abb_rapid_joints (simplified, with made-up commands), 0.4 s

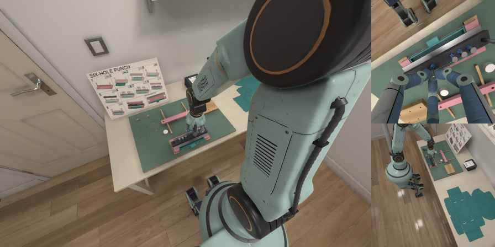R joints 3 8 131 1 31 -33, 331 -15 895, 0 0 -100, 87 49 0, 7, tips 0 -12 146, 10 6 146, -10 5 146. Torso joints 233. Base. Head -26 56. Camera 39 179 1469, 51 -25 -83, -44 -90 0
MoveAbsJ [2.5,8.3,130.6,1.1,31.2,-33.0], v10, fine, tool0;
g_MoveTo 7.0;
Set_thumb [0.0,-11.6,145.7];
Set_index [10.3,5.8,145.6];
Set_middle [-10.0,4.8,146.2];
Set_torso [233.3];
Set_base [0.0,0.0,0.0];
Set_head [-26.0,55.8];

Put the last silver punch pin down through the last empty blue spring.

MoveAbsJ [2.6,8.5,130.7,1.1,30.9,-33.1], v10, fine, tool0;
g_MoveTo 0.0;
Set_thumb [0.0,-4.1,141.8];
Set_index [1.3,-0.2,140.7];
Set_middle [-0.5,-0.8,141.0];
Set_base [-0.1,-0.2,0.0];
